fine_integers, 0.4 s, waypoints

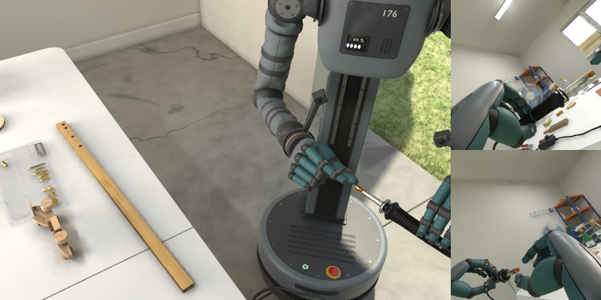R 484 -30 214, 62 79 0, 65 -51 57, 10, tips 15 29 125, 15 65 126, 7 43 74, -9 40 66, -21 39 60. L 576 96 218, 69 -44 -57, -45 37 -82, 15, tips 15 -30 124, 21 -61 125, 4 -60 125, -13 -59 121, -28 -57 109. Camera 1064 -104 771, -73 -17 -67, -22 98 0
48355,-2964,21420,-15124,-14318,-20617,1003,1526,2913,12462,1493,6484,12559,656,4348,7413,-946,4030,6595,-2147,3858,5982,57619,9611,21845,-10986,21709,-10861,1544,1505,-3013,12400,2098,-6079,12546,423,-6036,12532,-1268,-5893,12138,-2774,-5745,10932

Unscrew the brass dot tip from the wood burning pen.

49811,-1285,21440,-15035,-14471,-20503,990,1541,2928,12461,1475,6410,12568,649,4356,7431,-947,4030,6600,-2133,3859,5993,57612,9624,21876,-11003,21704,-10874,78,1709,-5017,11712,2071,-5016,12230,440,-5491,12312,-1227,-5711,12112,-2769,-5742,10933
